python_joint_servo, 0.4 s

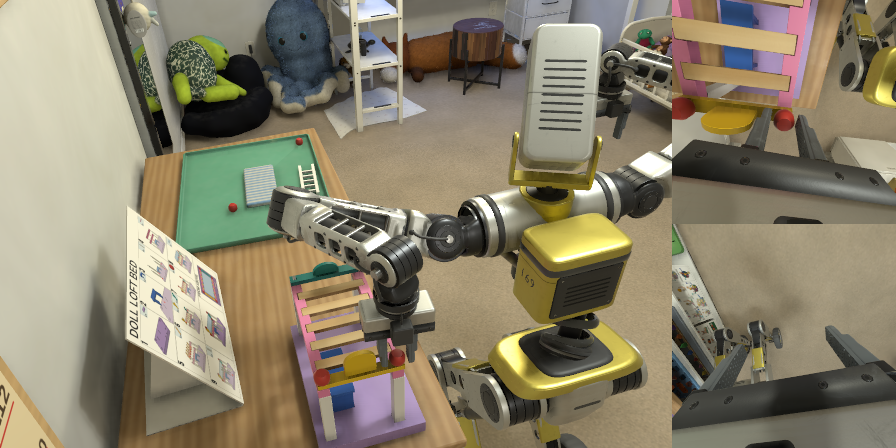R joints -5 115 28 116 -58 98 -145, 320 -338 220, 0 0 -100, 0 -100 0, 110. L joints 148 67 9 121 60 100 148, -168 390 204, 0 0 -100, -12 -99 0, 34. Torso joints 235. Base. Camera -711 583 913, 79 -16 -60, -26 -96 -8
right.servo_j([-0.079, 2.007, 0.482, 2.021, -1.006, 1.702, -2.526])
right.gripper.move(0.110)
left.servo_j([2.583, 1.172, 0.159, 2.120, 1.047, 1.742, 2.576])
left.gripper.move(0.034)
torso.move(0.235)
base.move(0.000, 0.000, 0.000)

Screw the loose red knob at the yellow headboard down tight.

left.servo_j([2.619, 1.075, 0.185, 2.120, 1.000, 1.654, 2.217])
left.gripper.move(0.000)
